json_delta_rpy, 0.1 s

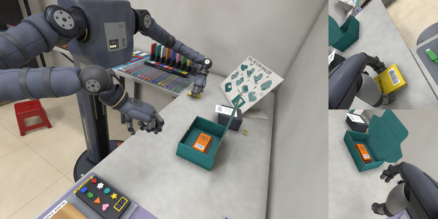R 471 -245 1042, 11 9 -99, 76 63 14, 59, tips 15 10 124, 24 84 125, 7 84 125, -10 41 66, -21 39 59. L 403 432 866, 1 -5 -100, -14 99 -5, 51, tips 15 -10 124, 24 -77 125, 7 -76 125, -10 -40 64, -21 -39 58. Base. Camera 709 -592 1414, -38 74 -56, 85 52 12

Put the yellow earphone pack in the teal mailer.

{"left": {"position": {"x": 0.1, "y": 0.3, "z": 3.5}, "grip": 0.38, "middle": {"middle_x": 0.0, "middle_y": 1.5, "middle_z": -0.3}, "ring": {"ring_x": 0.0, "ring_y": 0.0, "ring_z": -1.8}, "little": {"little_x": 0.6, "little_y": 0.0, "little_z": -1.3}}}
